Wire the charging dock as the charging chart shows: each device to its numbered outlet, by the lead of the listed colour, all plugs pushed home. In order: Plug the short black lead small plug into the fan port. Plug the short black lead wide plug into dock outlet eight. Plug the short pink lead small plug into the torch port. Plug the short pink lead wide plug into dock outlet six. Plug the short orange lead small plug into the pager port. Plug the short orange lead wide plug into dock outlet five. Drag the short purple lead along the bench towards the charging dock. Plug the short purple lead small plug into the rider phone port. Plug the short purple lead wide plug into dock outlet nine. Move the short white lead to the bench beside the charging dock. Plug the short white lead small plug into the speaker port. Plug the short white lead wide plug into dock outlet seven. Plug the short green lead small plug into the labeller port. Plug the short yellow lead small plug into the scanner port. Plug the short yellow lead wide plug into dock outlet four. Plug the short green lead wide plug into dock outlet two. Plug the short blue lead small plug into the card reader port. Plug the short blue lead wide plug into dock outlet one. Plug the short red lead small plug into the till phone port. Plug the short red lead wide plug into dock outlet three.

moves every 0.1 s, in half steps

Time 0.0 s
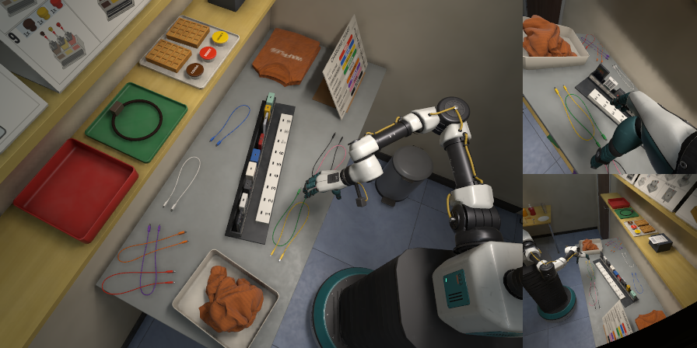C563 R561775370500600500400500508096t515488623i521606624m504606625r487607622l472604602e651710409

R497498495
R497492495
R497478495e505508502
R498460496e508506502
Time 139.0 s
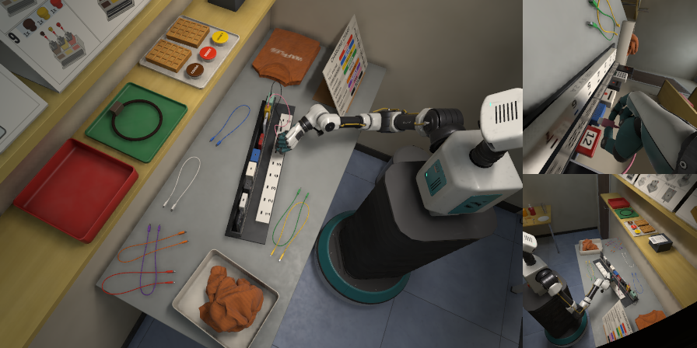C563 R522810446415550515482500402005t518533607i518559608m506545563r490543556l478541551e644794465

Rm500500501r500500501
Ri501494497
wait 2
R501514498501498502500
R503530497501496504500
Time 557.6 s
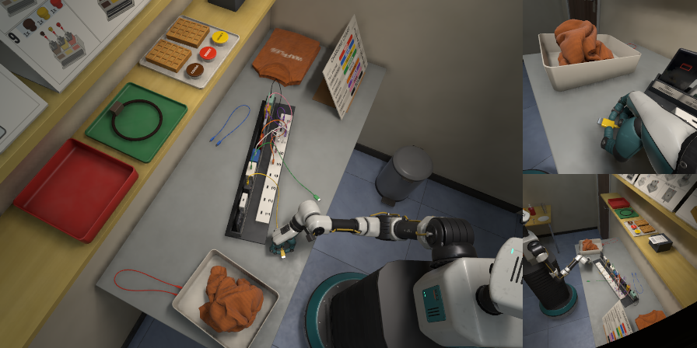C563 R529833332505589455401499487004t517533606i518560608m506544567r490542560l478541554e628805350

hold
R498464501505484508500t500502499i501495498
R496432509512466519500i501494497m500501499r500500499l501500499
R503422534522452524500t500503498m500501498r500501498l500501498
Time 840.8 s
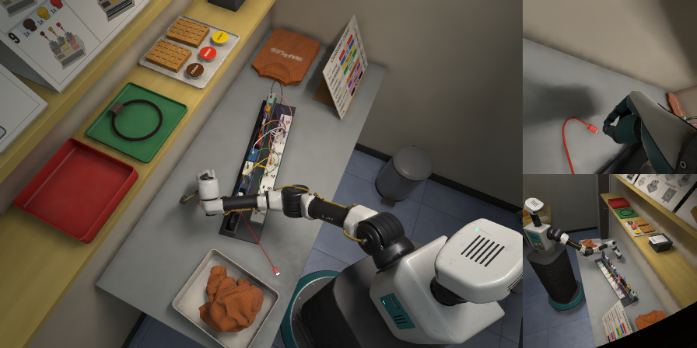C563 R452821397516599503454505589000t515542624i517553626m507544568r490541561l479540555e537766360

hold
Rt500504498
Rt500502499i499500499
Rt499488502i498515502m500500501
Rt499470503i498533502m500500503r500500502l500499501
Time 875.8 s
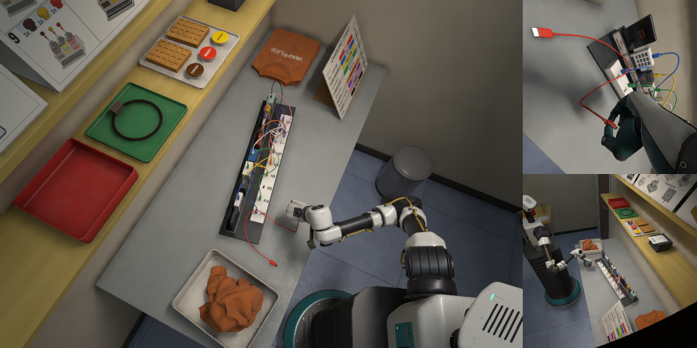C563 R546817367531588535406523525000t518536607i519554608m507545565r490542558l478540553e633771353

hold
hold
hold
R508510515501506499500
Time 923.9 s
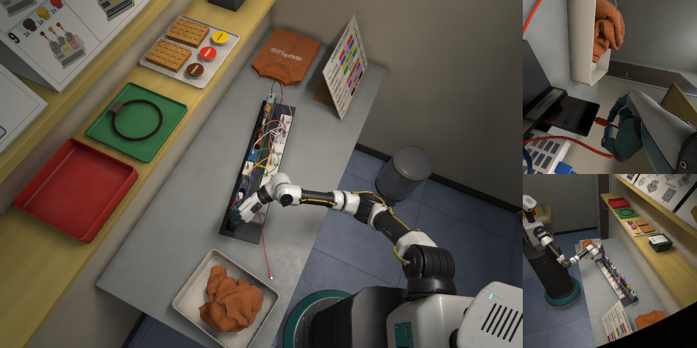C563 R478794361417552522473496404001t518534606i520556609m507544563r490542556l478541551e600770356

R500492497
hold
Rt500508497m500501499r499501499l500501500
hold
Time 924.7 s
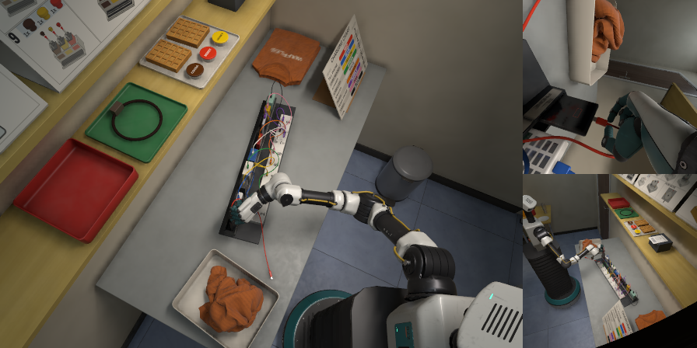C563 R478793361417551522473496404001t517534607i519556609m507545563r489543556l478542551e600770356

Rm500499503r500499502
Rr500499503l501499502
Rm500500503
hold
hold
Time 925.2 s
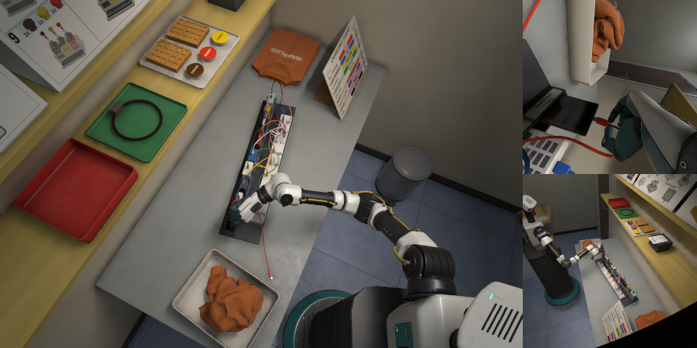C563 R478793361417551522473496404001t517534607i518556609m507544566r490542559l478541553e600770356

hold
R502500496
R503500497
R503500497
R501500499t501505498i501495497m500500499
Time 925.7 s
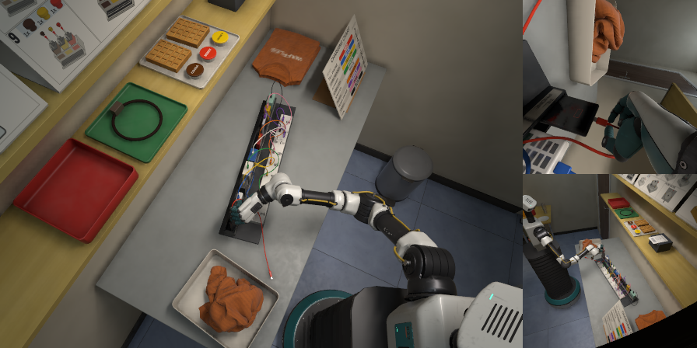C563 R478793360417551522473496404001t517534607i518556609m507544566r490542559l478541553e600770356

Rt501505497i501494497r500501499l500500499
Rt501506497m500500498r500501498
Ri501493496m500500498l500501498
Rt501507497r500501498
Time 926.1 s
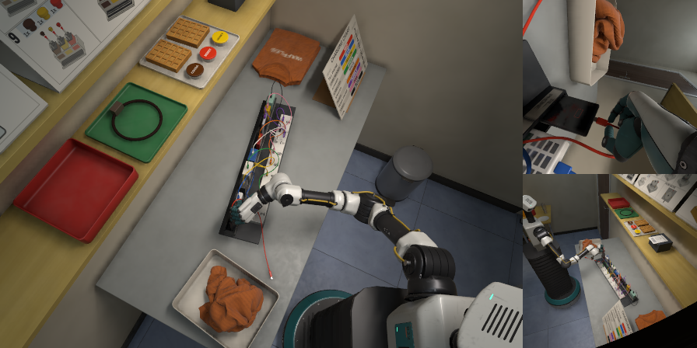C563 R478793360417551522473496404001t517534607i518556609m507544564r490543557l478541552e600770356

Rm500501498
hold
hold
R502500496t502509495i502490494
R502502496t501510495
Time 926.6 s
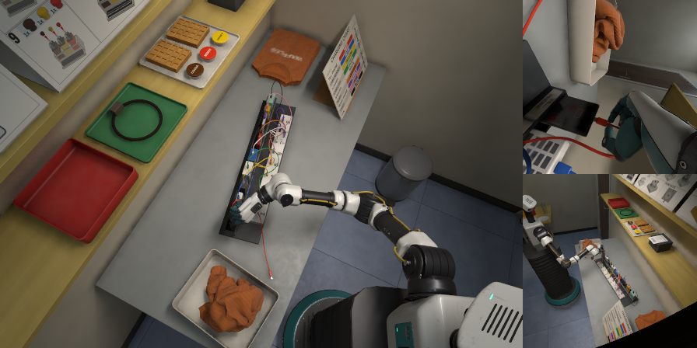C563 R478793360417551522473496404001t517535607i518556609m507545563r490543556l478542551e600770356

hold
R503504497t502511494i502489493
hold
R501504499
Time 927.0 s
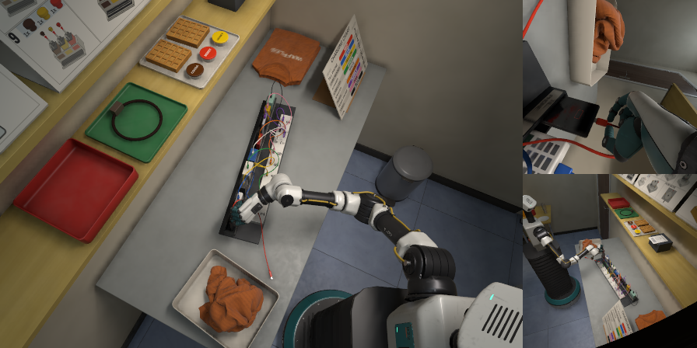C563 R478794360417551522473496404001t517535607i521556609m507545563r490543556l478542551e601770356

R501504499
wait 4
R501504499
hold
R501506499
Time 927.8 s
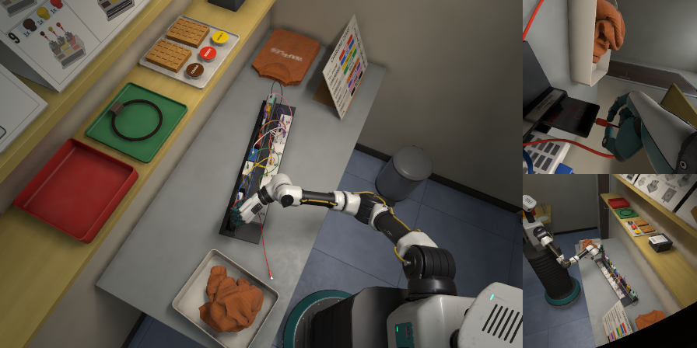C563 R478794360417551522473496404001t516534607i521556609m507545563r490543556l478542551e601770356

hold
R501508499
hold
hold
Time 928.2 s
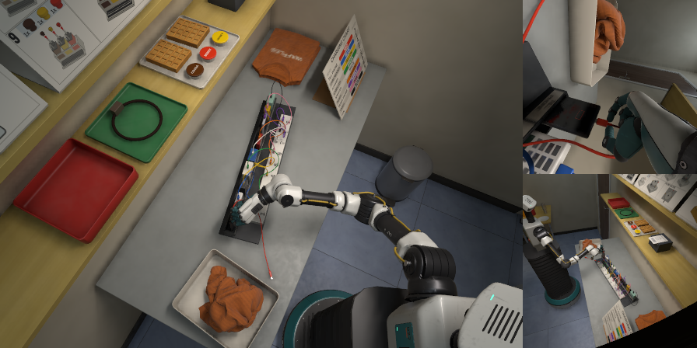C563 R478794360417551522473496404002t516534607i521556609m507545563r490543556l478542551e601770356

hold
hold
hold
hold
hold
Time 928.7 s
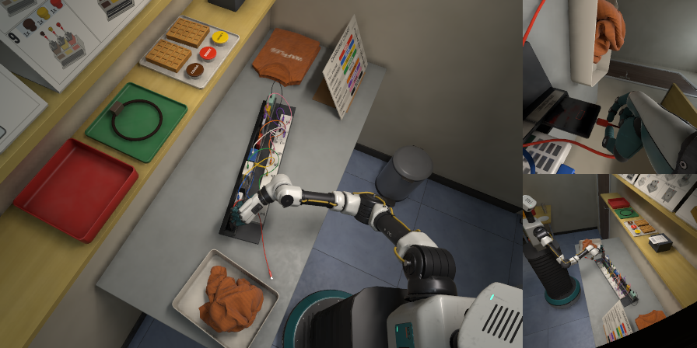C563 R478794360417551522473496404002t516534607i521556609m507545563r490543556l478542551e601770356

R500506500t503512494i500488493
Ri500488492
R501506499
R500506497
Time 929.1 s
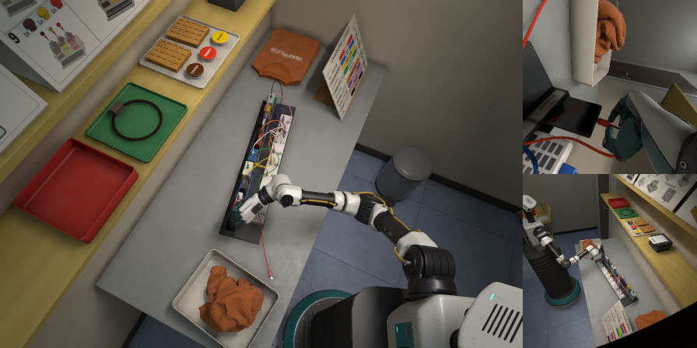C563 R478795360417551522472496404002t516534607i519556609m507545563r490543556l478542551e601770355

hold
R500506497
hold
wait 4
R500502497t503511494i502490494m500499501
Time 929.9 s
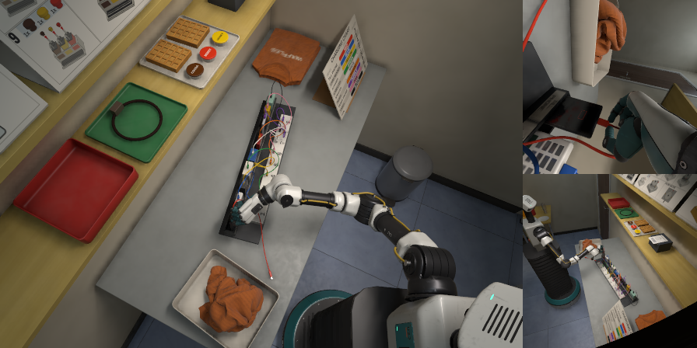C563 R478795360417551522472496404002t516534607i519556609m507545563r490543556l478542551e600771355

R500500497t503505498i501497497m499499505r500499502l500500502
Rt502498499i499506499m499498510r500499505l501497505
R500498497t502494501i499509499m499500508r500498506l501498505
Rt501493502i498510500m500500503l501498506
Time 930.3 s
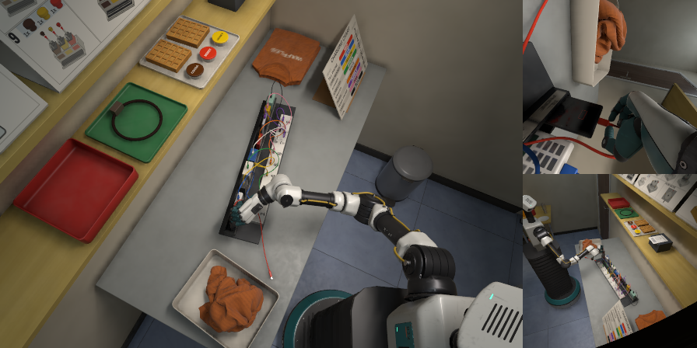C563 R478796360417552522472496404005t517533606i518560607m506543571r490542561l479540555e601771355

Rt501494500i499506500m500500502
R502494496t500499499i499502500m500500502r500500502
Rr500500502
Ri500499500m500500502r500500502l500500501
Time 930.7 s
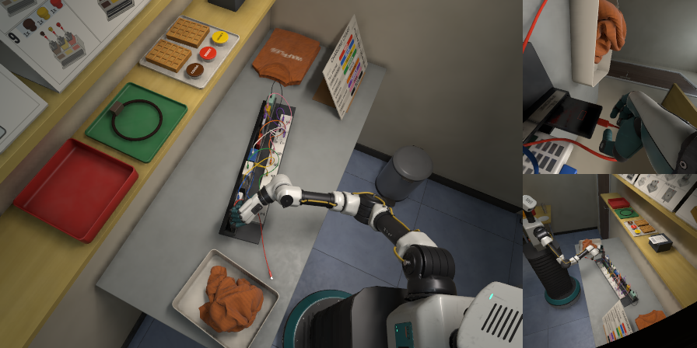C563 R478795360417551522473496404012t518528607i517566608m506544573r490541564l479539559e601771355

Rr500500502
hold
Rr500499501
Rr500499501
R510494496
R527492492
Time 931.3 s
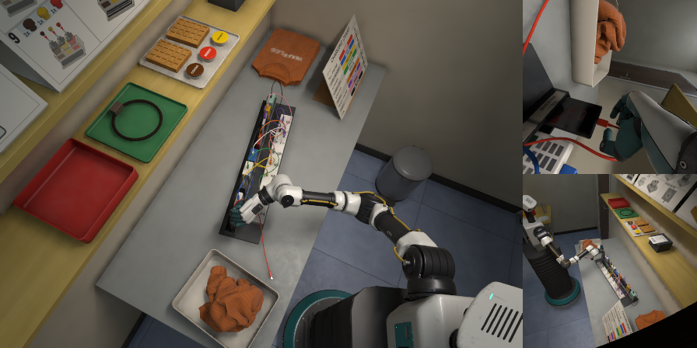C563 R479795360417551522473496404011t517529607i517565608m506543574r490540566l478539560e601770356

R543492485
R549490483
R549488480
R544484477
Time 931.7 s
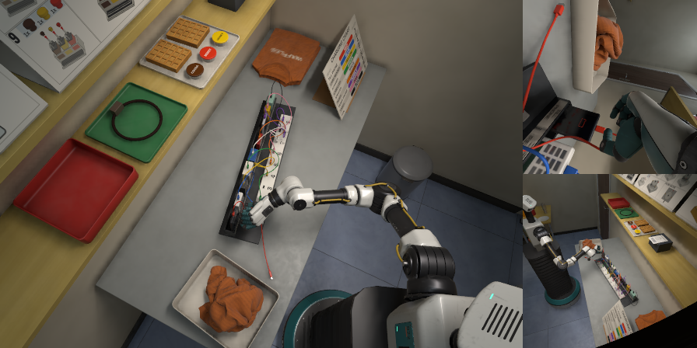C563 R489793357417551522472496404011t517529607i517565608m506543574r490540566l478539560e612763362

R541482474
R538480474
R537480475
R534480475
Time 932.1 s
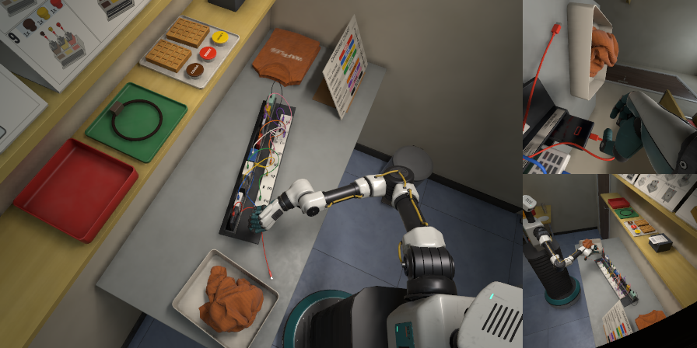C563 R497790353417551522472496404011t517529607i517565608m506543574r490540566l478539560e619750370

R525486480
R512492486
hold
hold
hold
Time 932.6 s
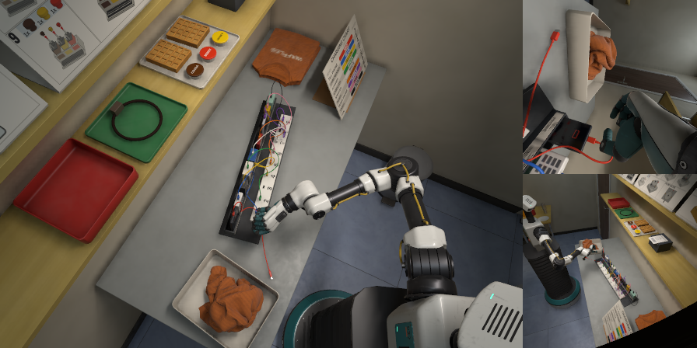C563 R499789351417551522473496404011t517529607i517565608m506543574r490540566l478539560e621741373

hold
R500496494
hold
R498494491493502493500t500497500i500503500
R494490484484504479500
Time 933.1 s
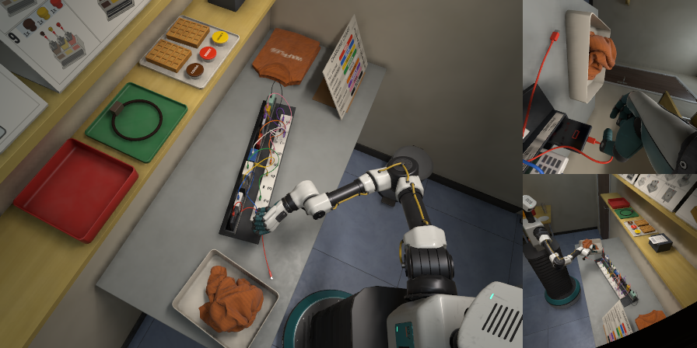C563 R499789351418553521472495404012t517528607i517566608m506543574r490540566l478539560e621741373

R493486477474506465500
R493482471466508456500
R496478469460512450500
R496474466457514450500
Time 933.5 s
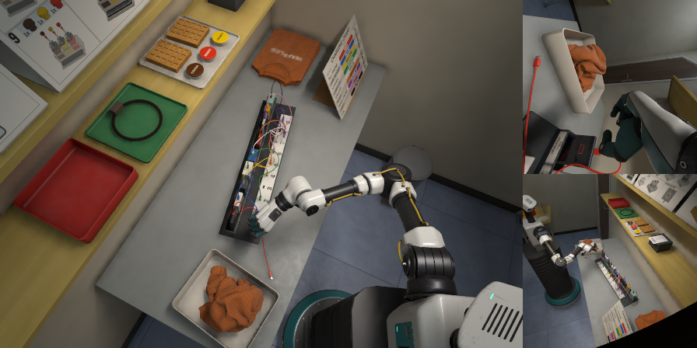C563 R499787346437577511464484408015t517526607i517568608m506543574r490540566l478539560e615749370

R498474462456518451500
R498476459456520451500
R497478455456522451500
R496478447459522454500
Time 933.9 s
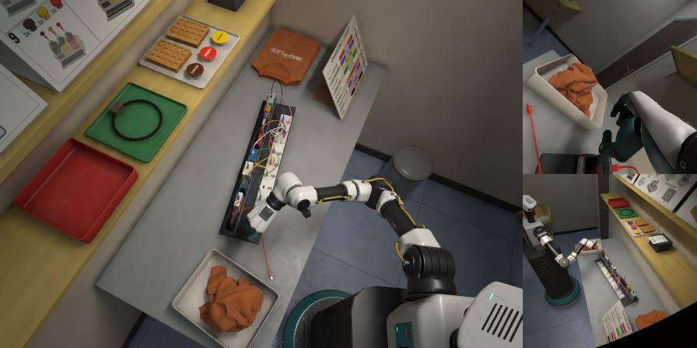C563 R499783338466594491445473421015t517526607i517568608m506543574r490540566l478539560e605760364

R498478438459524454500
R498478426460526453500
R499478415463526453500
R500482404463526453500
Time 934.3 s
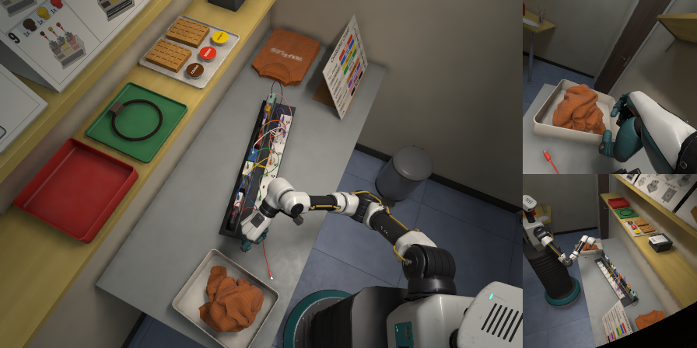C563 R500779323494594468424475440015t517526607i517568608m506543574r490540566l478539560e594770354

R501490402468524456500
R502502409472522460500
R502506434480516472500
R502504466
